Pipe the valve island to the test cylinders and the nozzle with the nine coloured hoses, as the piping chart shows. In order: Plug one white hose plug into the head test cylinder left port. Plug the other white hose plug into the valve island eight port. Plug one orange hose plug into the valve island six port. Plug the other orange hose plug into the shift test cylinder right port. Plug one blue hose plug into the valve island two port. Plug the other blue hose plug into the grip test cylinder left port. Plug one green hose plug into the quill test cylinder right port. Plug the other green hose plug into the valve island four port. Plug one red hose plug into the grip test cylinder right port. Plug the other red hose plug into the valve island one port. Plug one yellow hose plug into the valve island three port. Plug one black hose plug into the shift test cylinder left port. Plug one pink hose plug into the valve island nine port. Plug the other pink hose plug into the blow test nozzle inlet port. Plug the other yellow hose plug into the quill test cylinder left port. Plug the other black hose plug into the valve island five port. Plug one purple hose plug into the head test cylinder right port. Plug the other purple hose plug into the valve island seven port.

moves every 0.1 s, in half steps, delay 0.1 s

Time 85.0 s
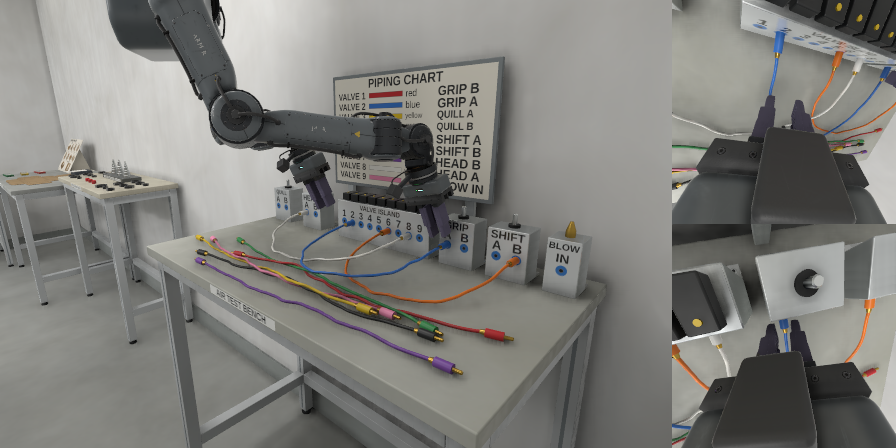C515 R557564465532595502568479430021e454499444 L492554505539592494566468432027e415505573

R500452500e498460501 L500452500e505458503
R500454500e498460500 L500454500e505458503
R500462500e500460498 L500462500e499460498
R500478500e500464498 L500478500e489466493
L499494498
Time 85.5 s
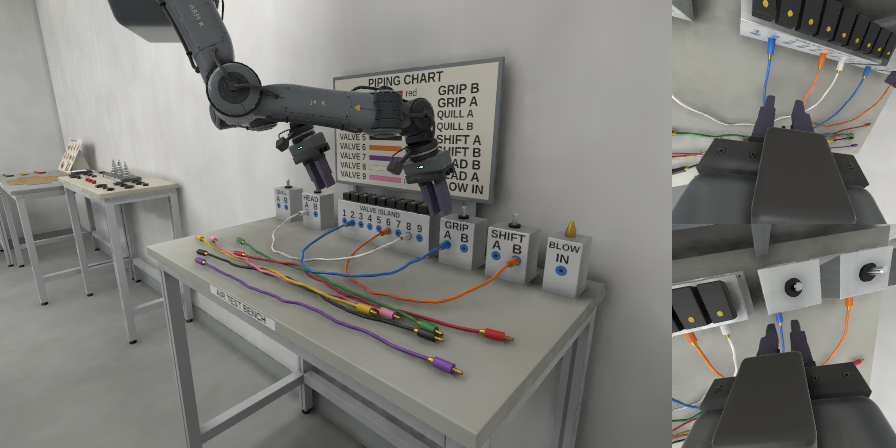C515 R557552465532595502568478430021e454488444 L493543505539592494566468432027e415493573

hold
hold
hold
hold
R487502495502510499506 L488506505501492504500
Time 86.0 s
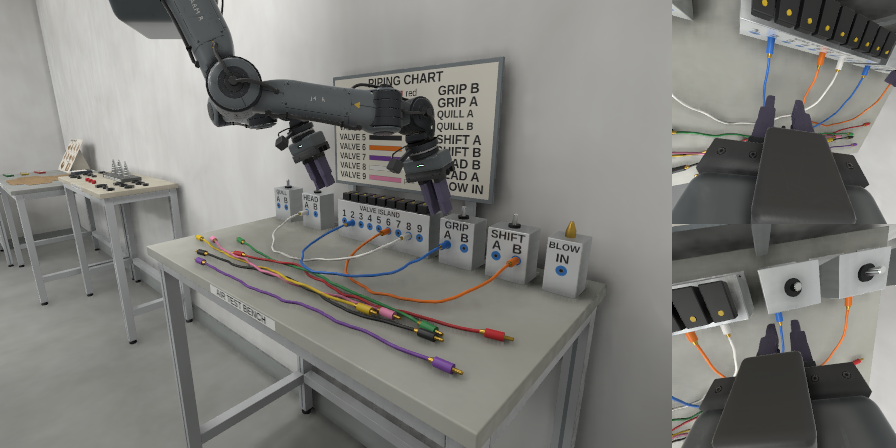C515 R557552465532595502568479430021e454485444 L492542505539592494566468432027e414491572

R470504489504522499500 L475516510500482508500
R448508484506536499500 L456526512502470511500
R437510481506546499500 L443534515503458515500
R427514477508552500500 L438538520502452519500
R426514476508554500500 L433540521502452519500
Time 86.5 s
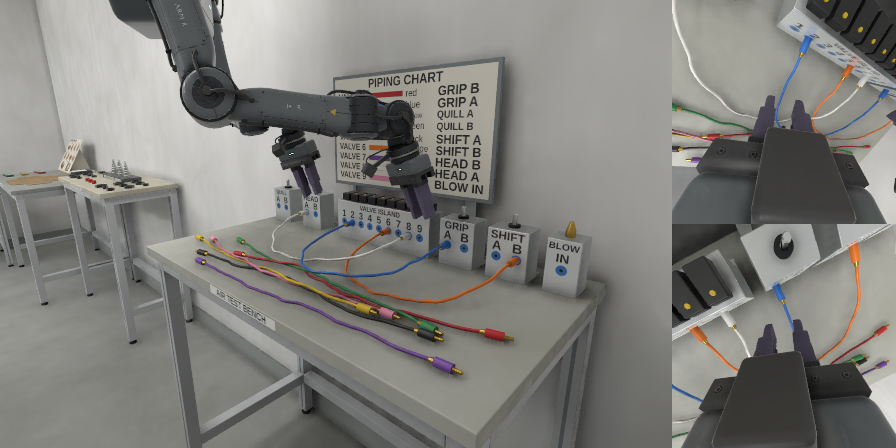C515 R545554461532595497543482411027e442489443 L482549508529596505585477452027e416491572

R424514476508556500500 L432542519502452519500
R426512476508556500500 L432542517501450521500e491502496
R426512476508554500500 L430540516501450521500e485502505
R425514478508554500500 L431538523502452519500e474504498
R423514478508556502500 L428536518502452519500e465504494
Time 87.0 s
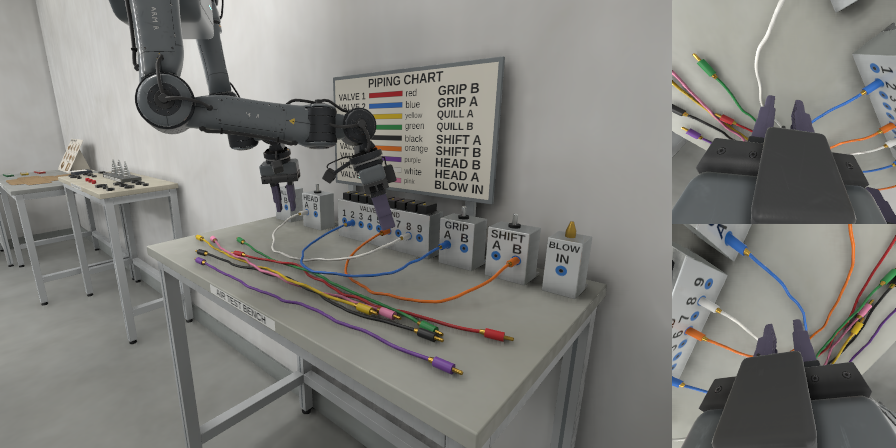C515 R524557455529595489491491401027e423491440 L463560514506599514600494497027e414491570

R424514476508556502500 L426532515501450521500e460502495
R426514476506554499500 L427526520501450521500e457502500
R423514478506554499500 L424520517502452519500e454502501
R425512478508552500500 L424514515502454519500e453500507
R432512482508548502500 L433508515502458517500
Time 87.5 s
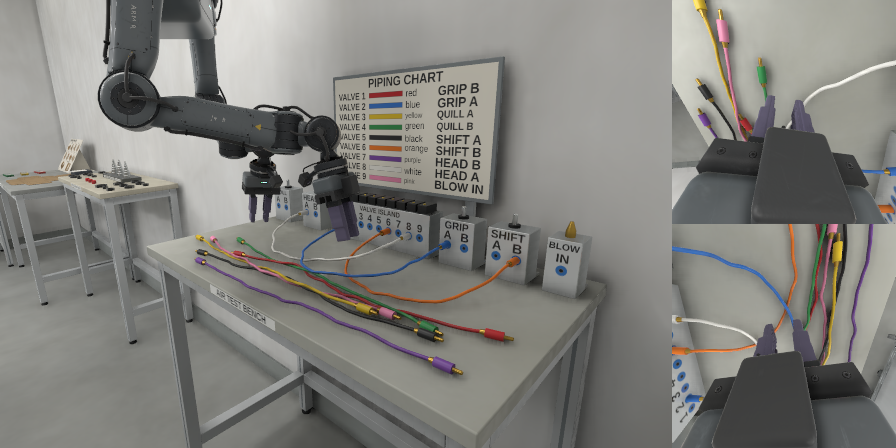C515 R503561448521596483442498419027e407490439 L442568518481597512590512543027e402492569

R450510486504538501500 L449504515501468513500
R467506490502526500500 L470502507500480508500e470498505
R485502494502512500500 L485502501
R494500499 L496500501500498500500
hold
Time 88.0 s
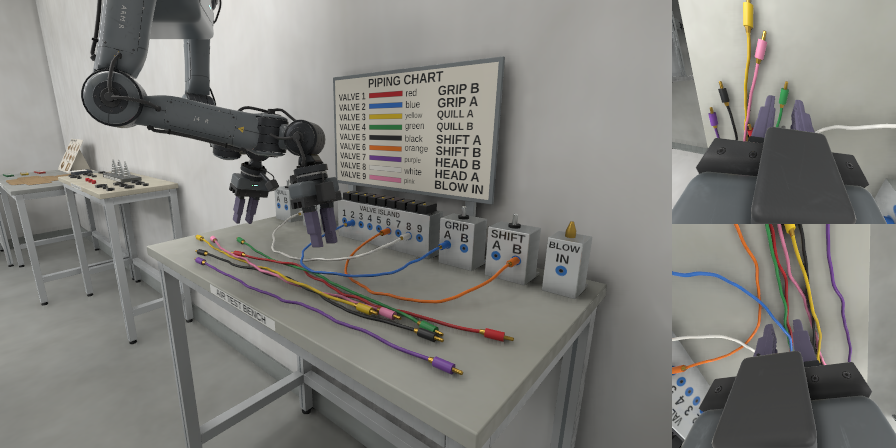C515 R492563445516597482423501436027e399489442 L432569521470595508577519561027e393492570

hold
hold
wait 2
L499510498505500495500
L497522495509500490500
L496534493512502484500
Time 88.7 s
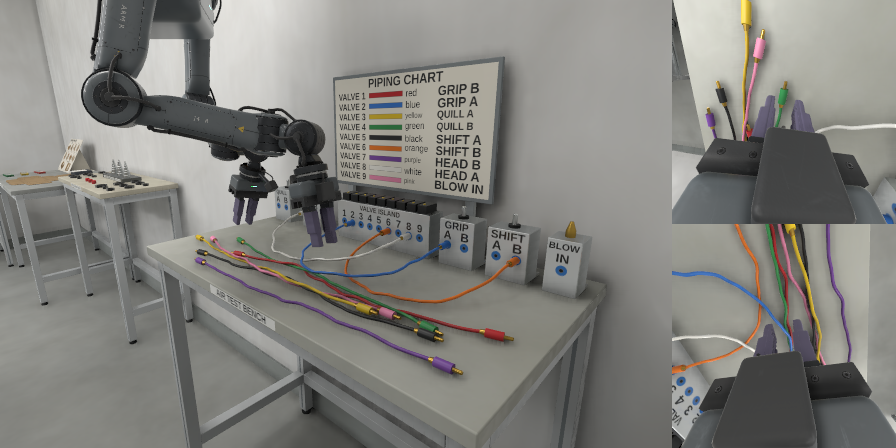C515 R492563445516597482423501436027e399489442 L432570521473596510578515561027e393492570

L494540490515502481500
L496540493511502486500
L499536496506502491500
L500532500
L498526500
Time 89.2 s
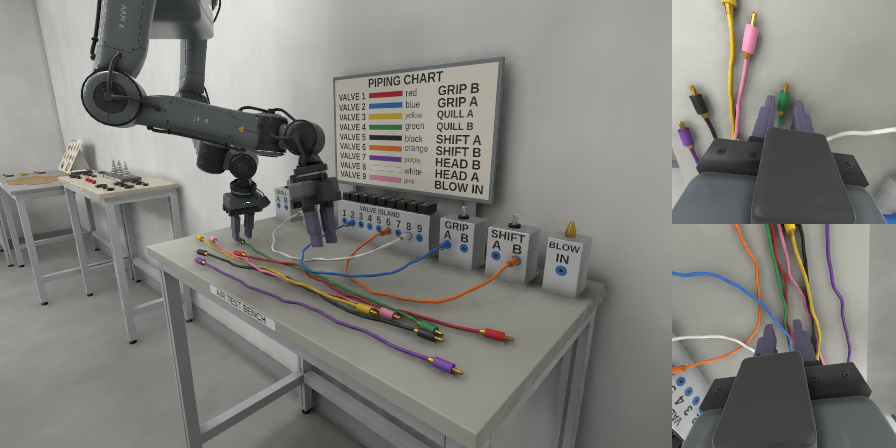C515 R492562445516597482423501436027e399489442 L431581519485597519580500561027e390491562

L500514500
L500504500
L500500500
L500500500500500500474
hold
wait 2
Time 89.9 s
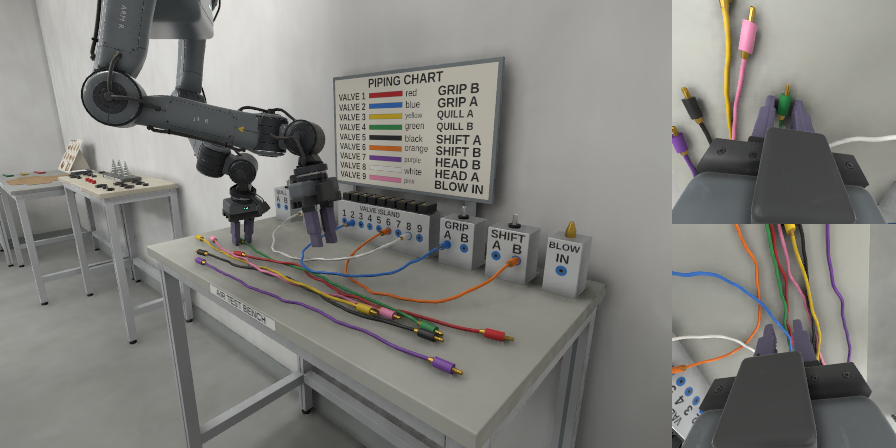C515 R492563445516597482423501436027e399489442 L431583519485597519580500561027e389490560

hold
hold
hold
hold
L495484505498500500500
L489466514492500500500
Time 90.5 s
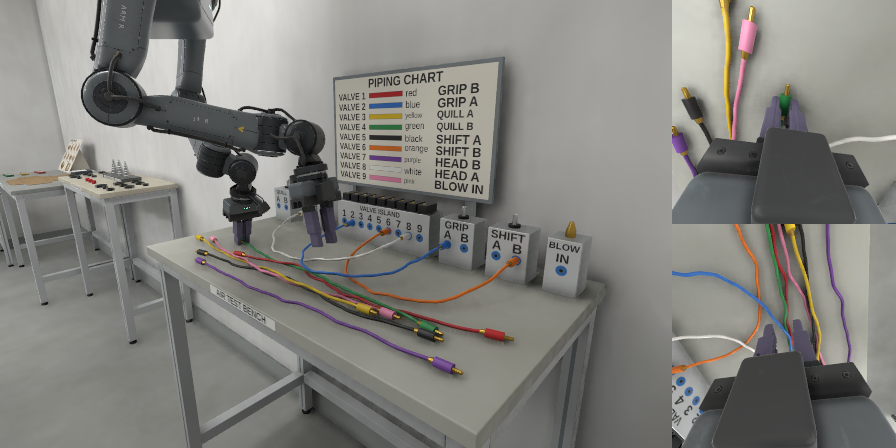C515 R492562445516597482423501436027e399489442 L431583519485597519580500561014e389490560

L470456532479498503500
L453452550467498502500
L442454564465502500500
L442462572472510497500e352428510
L450474572489528495500
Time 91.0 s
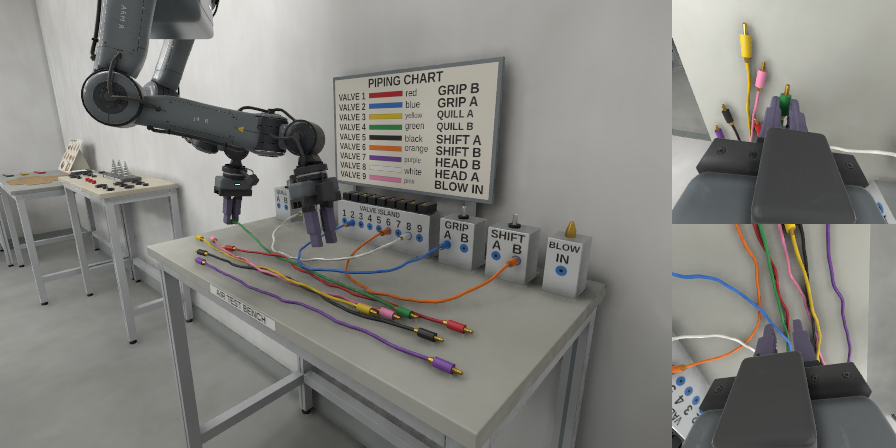C515 R492563445515597482423501436027e399489442 L420571531484599495580516558014e364484571

L455484567506546493500
L460494564512552493500
L458498564512552493500
L457500562510552492500
L458500562510552492500
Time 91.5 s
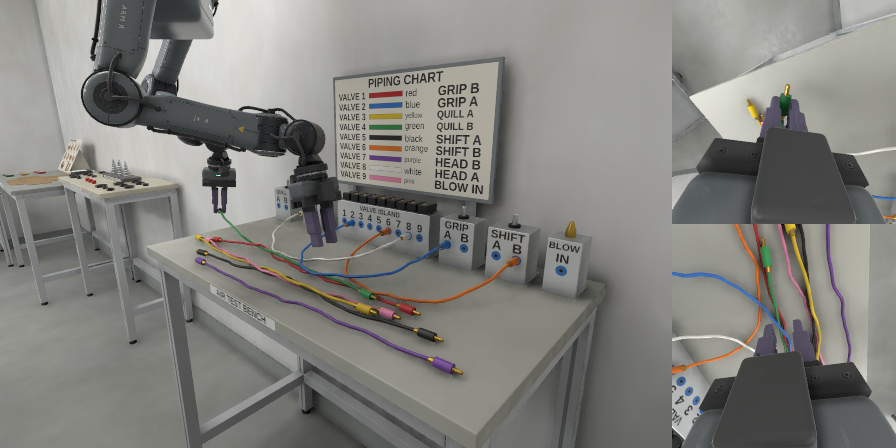C515 R492562445516597482423501436027e399489442 L408567549491599506598508518014e355476595

L459500560512552493500
L458500562512552493500e536480581
L460500563512552493500e529476569
L470498559512550493500e520476552
L517496539507542496500e527490535
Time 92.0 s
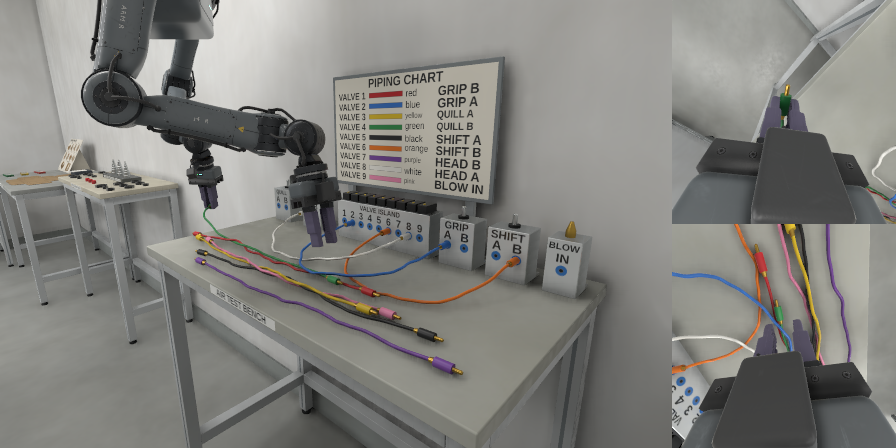C515 R492562445516597482423501436027e399489442 L396567566504598518595502469014e362470618

L573494520504534499500e538506523
L613492502500528500500e545516511
L623490492498526500500e544520504
L624490490498526500500e536522494
L622490490498524500500e523522483
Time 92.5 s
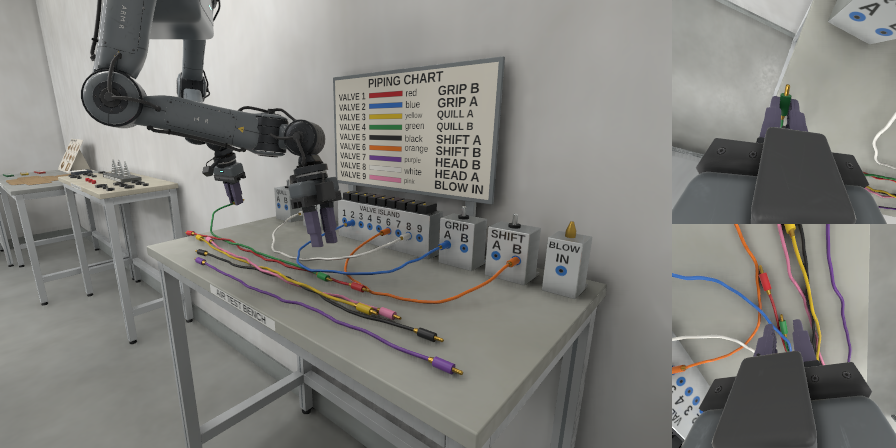C515 R492563445516597482423501436027e399489442 L420565569512598518581501441014e372471624

L611496492498522500500
L596504496498520500500
L569518502500512500500
L545530511500504500500
L528534513
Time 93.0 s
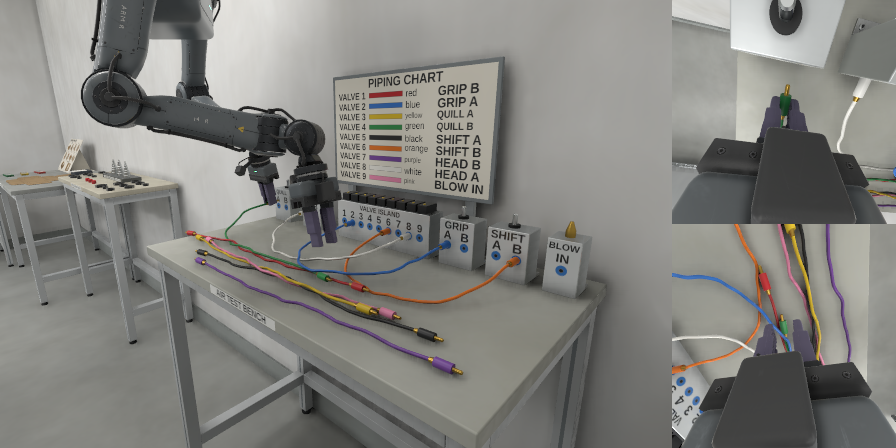C515 R492562445516597482423501436027e399489442 L446567569514598515570501429014e376478615

L514532511
L506520508
hold
hold
hold
hold
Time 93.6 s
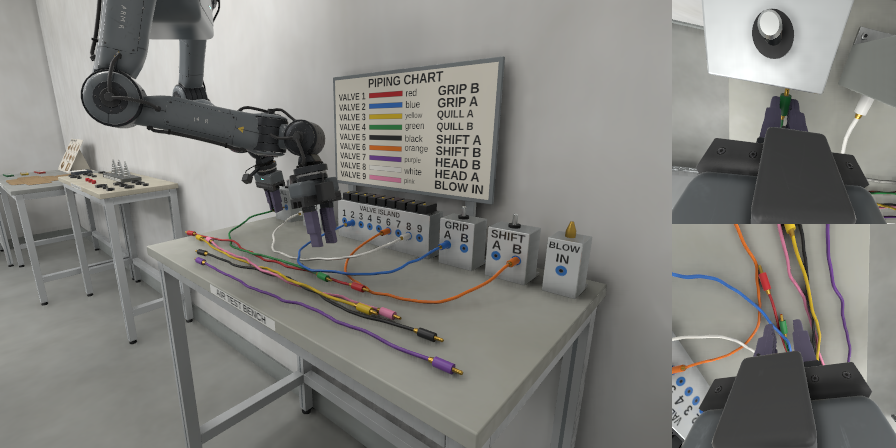C515 R492563445516597482423501436027e399489442 L449573571514598515570501428014e375481610

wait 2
L505500503500500498500
L511498507
L512498511
L510500511
L513500513500500498500
L518498519
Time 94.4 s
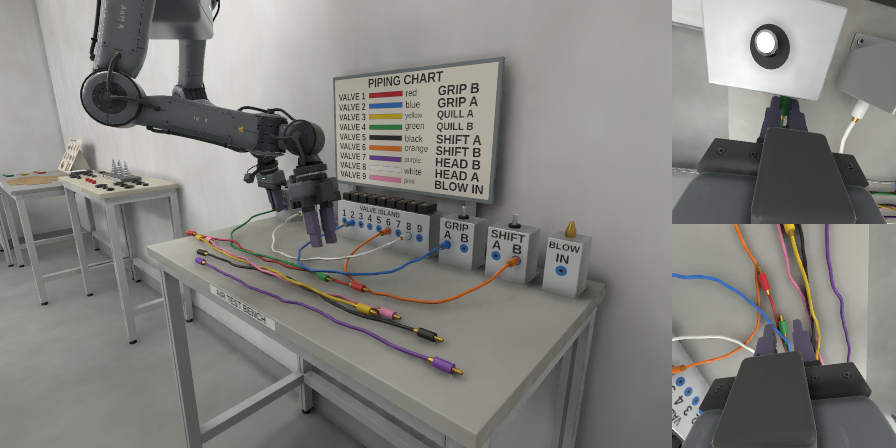C515 R492563445516597482423500436027e399489442 L450573572515598515570500428014e375481609

hold
hold
L518500519
hold
L517500516
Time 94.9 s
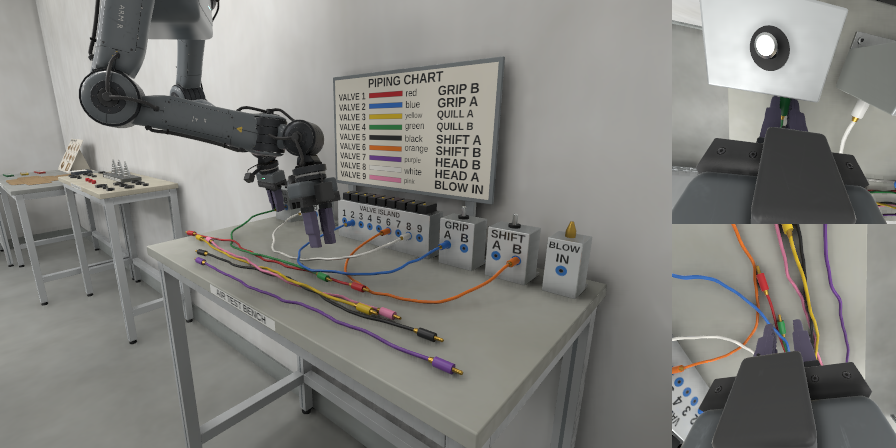C515 R492563445515597482423500436027e399489442 L450573572514598514569500428014e374481609

L508500508500500498500
L499500498498500500500
L498502493495500505500
L497504495494500509500
L498502500
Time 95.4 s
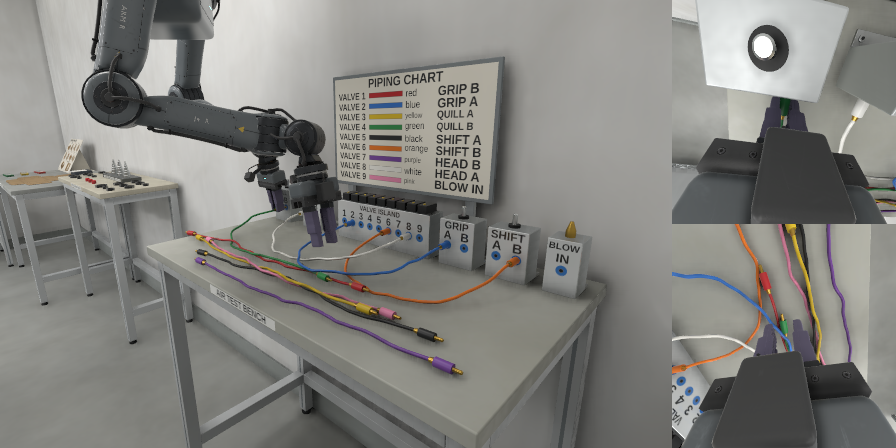C515 R492563446516597482423501436027e399489442 L450573571512599511569500428014e372481607

L501500504498500501500
L506498510
L510500511
L512500511500498498500
L517500516
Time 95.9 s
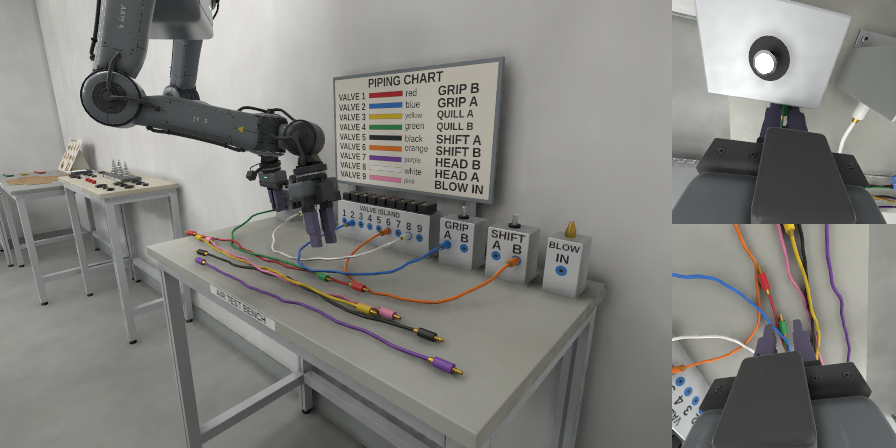C515 R492563445515597482423500436027e399489442 L451573572510599509569500428014e370482602

hold
hold
hold
hold
L515498516503498497500
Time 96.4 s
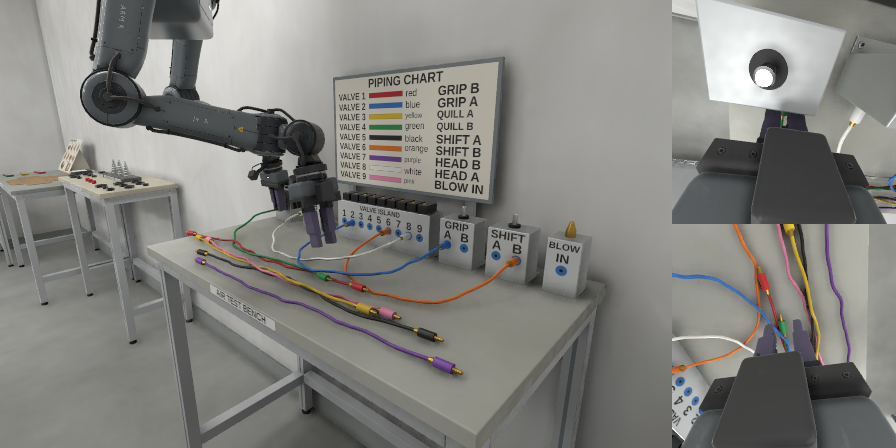C515 R492563445516597482423500436027e399489442 L452573573511599509570499428014e370482602

L523496524503498495500e513498515
R503500503 L533494535506498493500
L539492542
L536492537506496493500
hold
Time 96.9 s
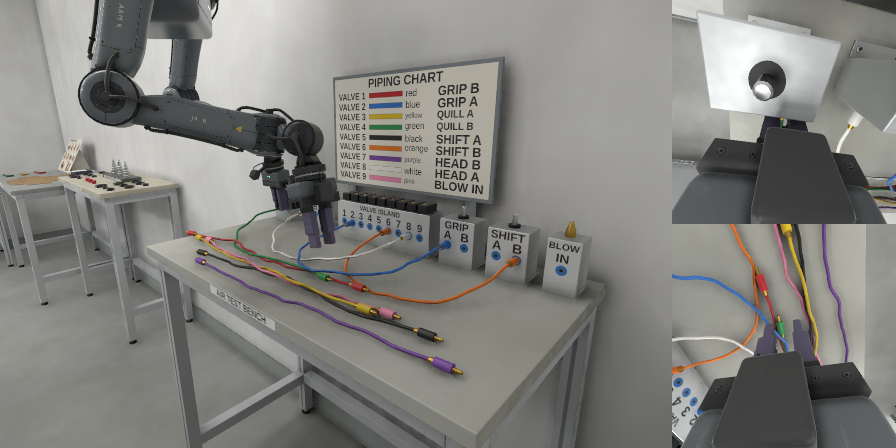C515 R491563444515597482423500436027e399489442 L453573574511599509569499428014e371482602

hold
hold
hold
L520496519503498495500
L503500503500498498500
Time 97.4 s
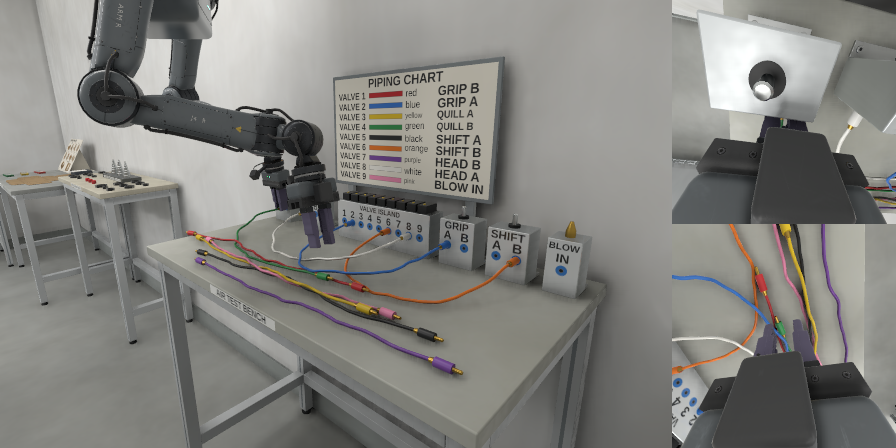C515 R491563444515597482423500436027e399489442 L453573574511599509570499428014e371482602

L497500495500500500500
L495500495
L503500503502500499500
L510498509
L508498508
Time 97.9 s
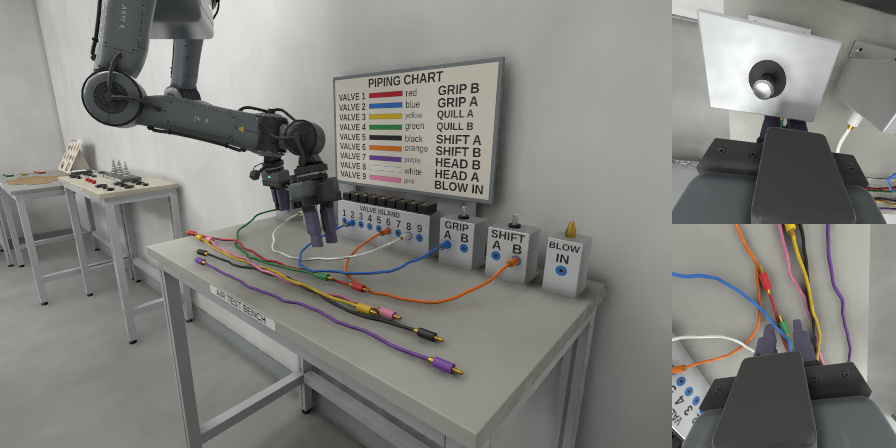C515 R492563445516597482423500436027e399489442 L453573574511599510570499428014e371482602

L505500503
L503500503
hold
hold
L503500503500500498510
L503500503500500498507
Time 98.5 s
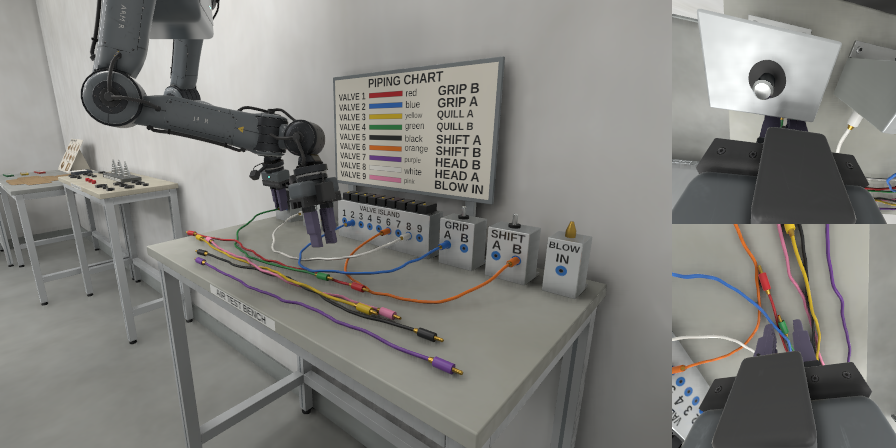C515 R492563445516597482423500436027e399489442 L453573574511599510570499428014e371482602

hold
hold
hold
hold
R500502498 L497492497
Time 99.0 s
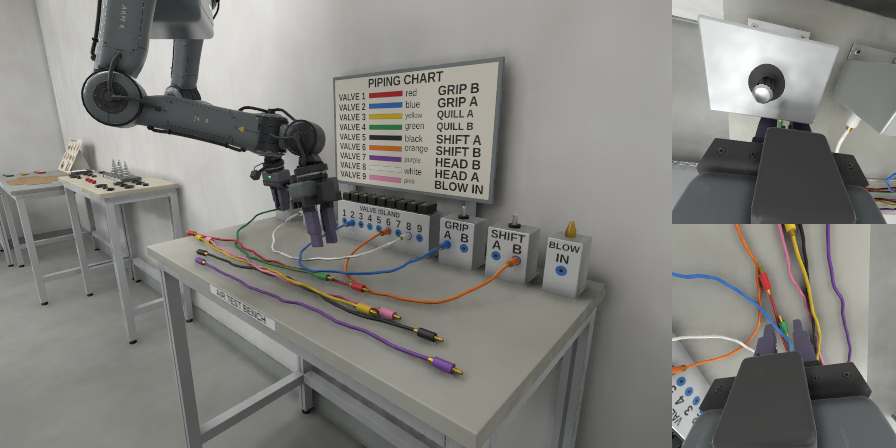C515 R492563445516597482423501436027e399489442 L453573575512599510570499428021e371482602

R502506499 L493476494
R504512499 L483458484500500502506
R505516497 L468444470
R505518495498502500500 L455446454500500500500
R505518495 L447462446
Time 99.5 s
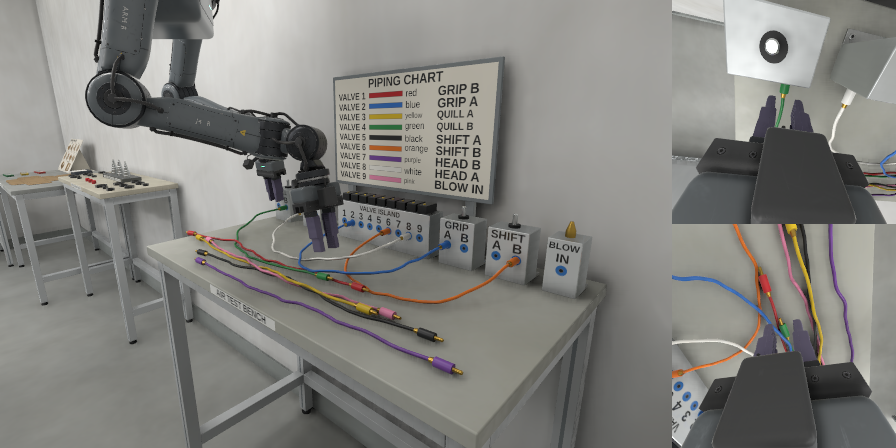C515 R493566445515597482423500436027e400489444 L448562569511599509570499428027e368480606

R505514495 L452478452
R503510497 L463488466
R500506498 L478496480
L490500491
hold
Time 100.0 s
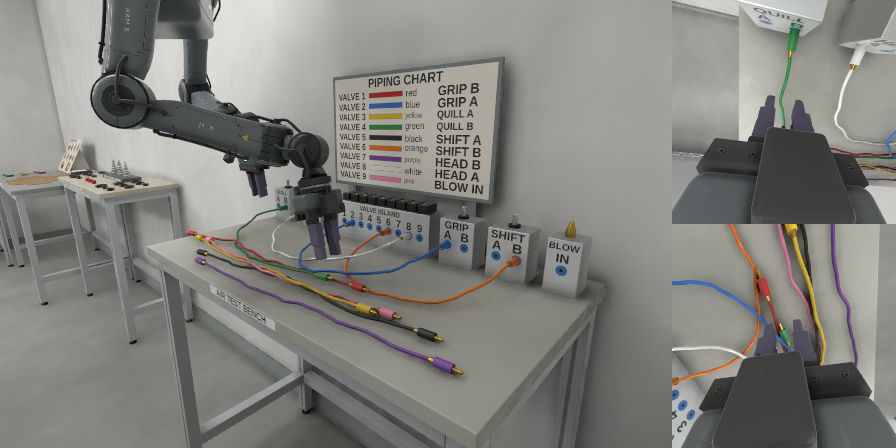C515 R494569444516597481423500437027e401490446 L438558560511599510570499428027e376476619

hold
R500500500
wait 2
R500500500500500500540
R500500500500500500540
R500500500500500500540
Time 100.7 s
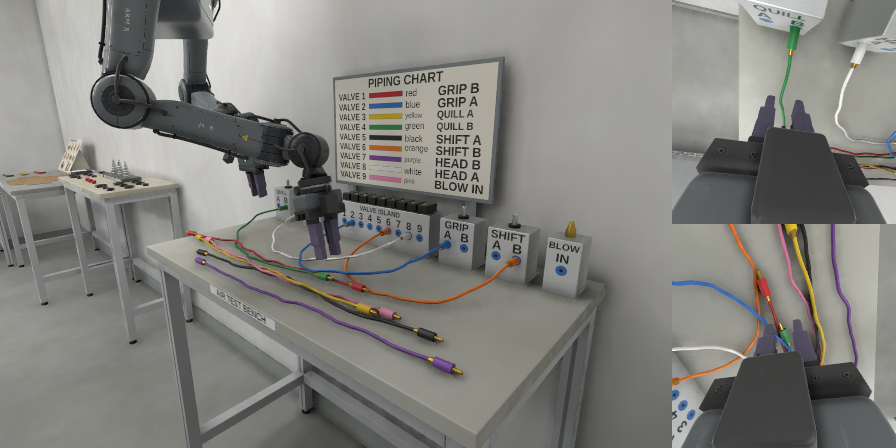C515 R494568444516597481423500437027e401490446 L438558560511599510570499428027e376476619

R500500500500500500540
hold
hold
hold
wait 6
R496500507500494500500
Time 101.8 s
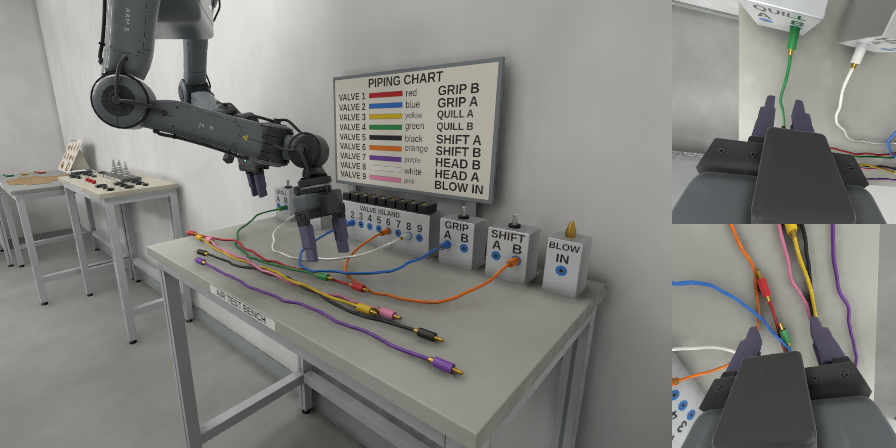C515 R494568444516597481423500437071e401490446 L438558560511599510570499428027e376476619

R490500516500488500500
R484502525500482500500
R482500531500476500500
R483500527500480500500
R488500516500486500500
